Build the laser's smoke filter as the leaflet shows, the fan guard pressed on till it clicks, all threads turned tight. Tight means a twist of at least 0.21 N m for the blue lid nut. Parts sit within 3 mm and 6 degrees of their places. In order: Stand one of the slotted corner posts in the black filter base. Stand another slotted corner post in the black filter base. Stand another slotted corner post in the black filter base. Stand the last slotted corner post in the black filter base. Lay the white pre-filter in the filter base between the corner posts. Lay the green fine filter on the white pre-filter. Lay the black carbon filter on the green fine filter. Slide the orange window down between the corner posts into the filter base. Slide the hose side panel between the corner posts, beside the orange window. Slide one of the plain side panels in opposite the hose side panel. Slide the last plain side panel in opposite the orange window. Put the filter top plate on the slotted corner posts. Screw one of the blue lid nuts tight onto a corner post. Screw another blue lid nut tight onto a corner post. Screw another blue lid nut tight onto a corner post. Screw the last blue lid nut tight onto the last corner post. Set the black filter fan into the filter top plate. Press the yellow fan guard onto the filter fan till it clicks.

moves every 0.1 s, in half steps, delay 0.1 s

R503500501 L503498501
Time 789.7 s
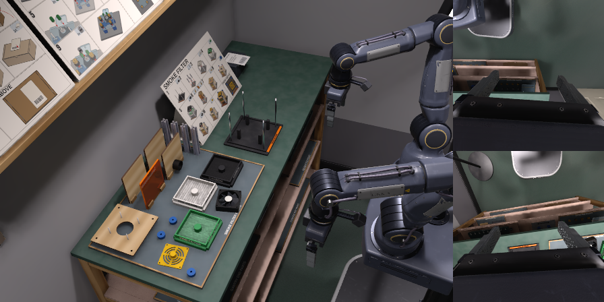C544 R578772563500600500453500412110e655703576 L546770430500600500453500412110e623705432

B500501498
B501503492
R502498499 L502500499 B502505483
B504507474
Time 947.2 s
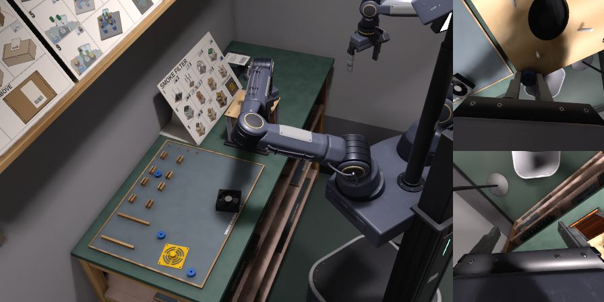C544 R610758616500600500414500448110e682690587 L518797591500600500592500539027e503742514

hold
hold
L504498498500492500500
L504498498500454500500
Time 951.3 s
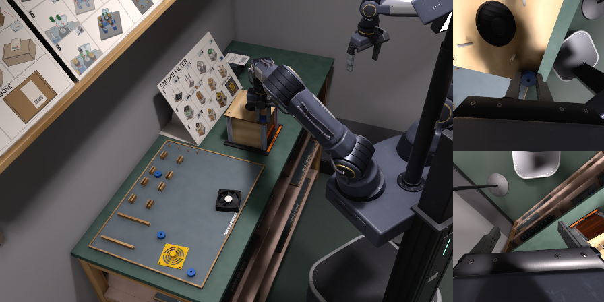C544 R610758616500600500414500449110e682690587 L518797591500600500597500477026e529705521

hold
L502498499500546500500
L502498499500592500500
L502498499502612499500e481516490
L502498499502614499500
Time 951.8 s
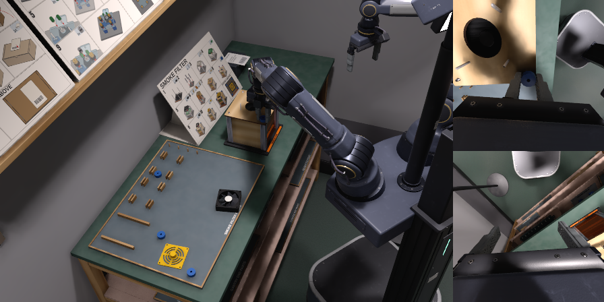C544 R610759616500600500414500449110e682690587 L518797591500600500565500424026e527707519

L502498499502614499500
L502498499500612500500e479518491
L502498499500614500500
L502498499502614499500
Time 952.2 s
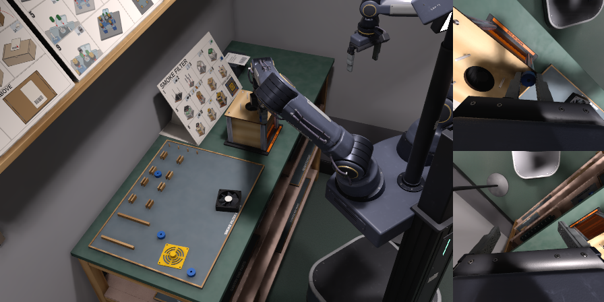C544 R610758616500600500414500449110e682690587 L518797591500600500499500400026e523711518

L502498499502614499500e478522489
L502498499502612499500
L502498499502614499500e476526490
L502498499502614499500
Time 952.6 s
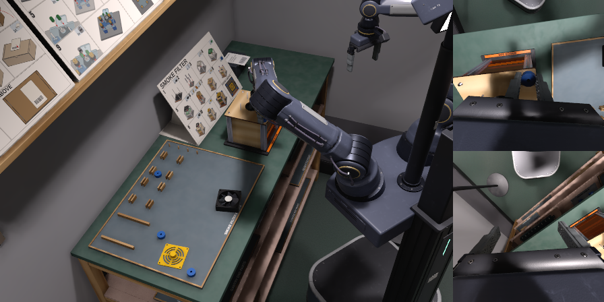C544 R610758616500600500414500449110e682690587 L518797591500600500426500433026e519715516

L502498499502612499500e477528492
L502498499502612499500
L502498499502612499500e477532494
L502498499500614500500
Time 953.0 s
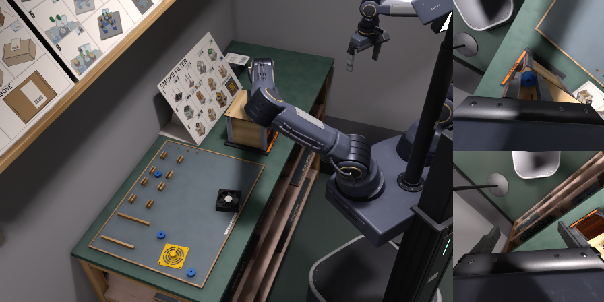C544 R610758616500600500414500449110e682690587 L518797591500600500400500508026e514720514

L502498499500614500500e478532496
L502498499500614500500
L502498499500616500500e478536498
L502498499500612500500
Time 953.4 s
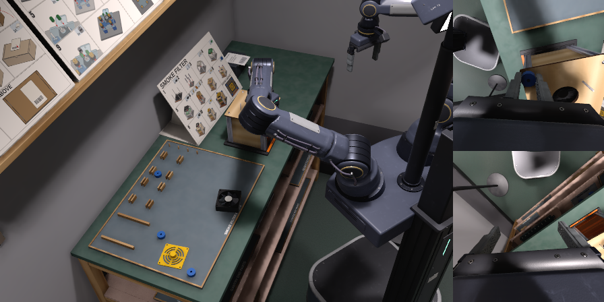C544 R610759616500600500414500449110e682690587 L518797591500600500446500584026e510727513

L502498499500614500500
L502498499500616500500e480534501
L502498499500616500500
L502498499500614500500e483536502
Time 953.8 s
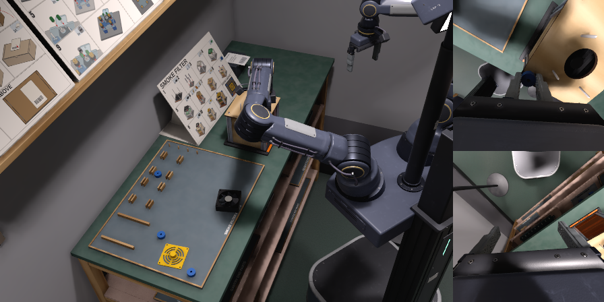C544 R609758616500600500414500448110e682690587 L518797591500600500526500596026e506734513

L502498499500614500500
L502498499500614500500e486534503
L502498499500616500500
L502498499500606500510e489530506
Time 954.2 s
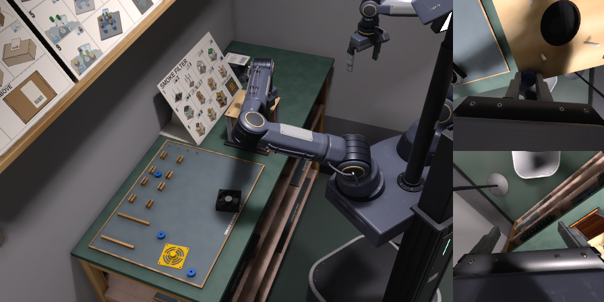C544 R610758616500600500414500448110e682690587 L518797591500600500583500555026e504740514

L502498499500566500500
L502498499500524500500
hold
hold
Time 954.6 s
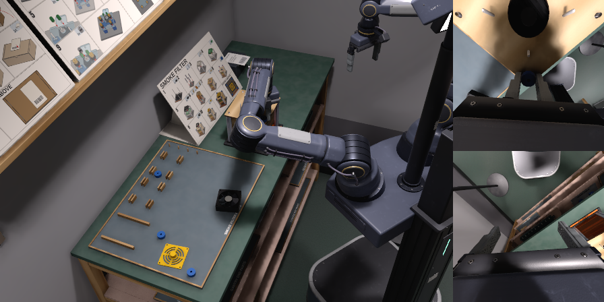C544 R610758616500600500414500448110e682690587 L518797591500600500596500528036e503743514

L504498498500500500500
L504498498500492500500
L502498499500454500500
L502500499500412500500e507480501
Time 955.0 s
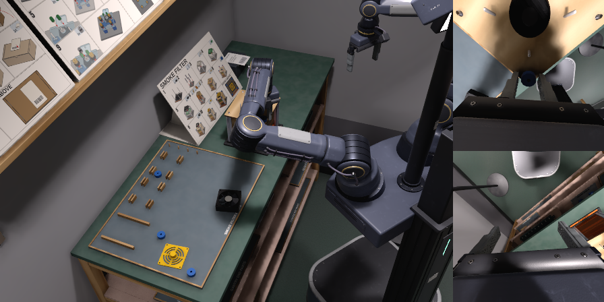C544 R610758616500600500414500449110e682690587 L518797591500600500591500541036e503741514

L502498499500392500500
L504498498500386500500e511472499
L502498499500386500500
L502500499500386500500e514470501
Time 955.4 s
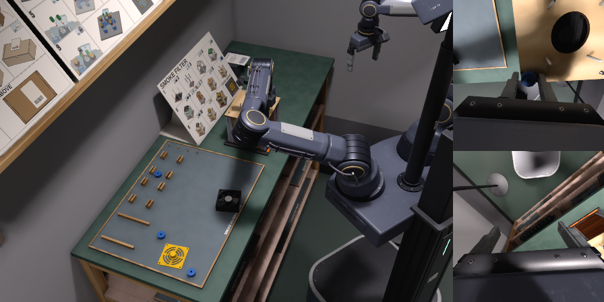C544 R610758616500600500414500449110e682690587 L518797591500600500535500594036e506735513

L502498499498386501500
L504498498500386500500e515470503
L502496499500388500500
L501498497500386500500e515472503
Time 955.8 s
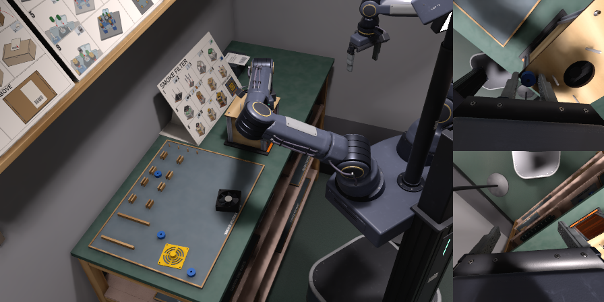C544 R610758616500600500414500448110e682690587 L518797591500600500454500589036e509728513

L502498499500388500500
L504498498500388500500e518474504
L504498498500388500500
L502498499500388500500
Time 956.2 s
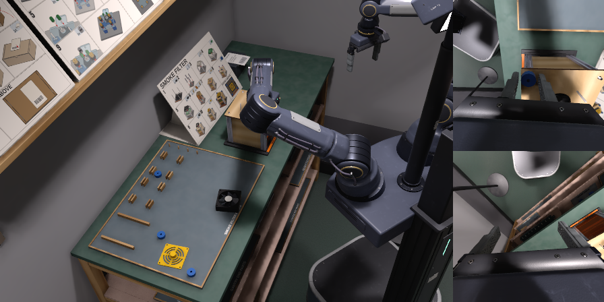C544 R610759616500600500414500449110e682690587 L518797591500600500402500518036e513722514

L502498499500386500500e518474508
L502498499500384500500
L502498499500388500500
L502498499500388500500e518478508
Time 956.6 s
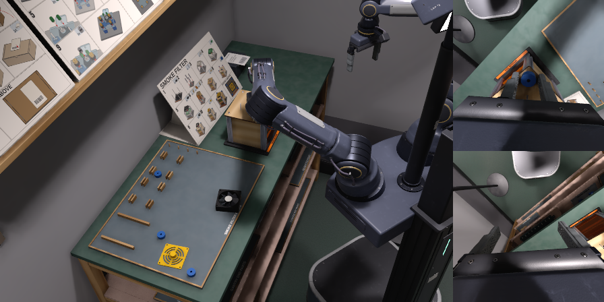C544 R610758616500600500414500449110e682690587 L518797591500600500414500449036e518716515

L502498499500386500500
L502498499500388500500
L502498499500386500500e518480508
L502498499500386500500
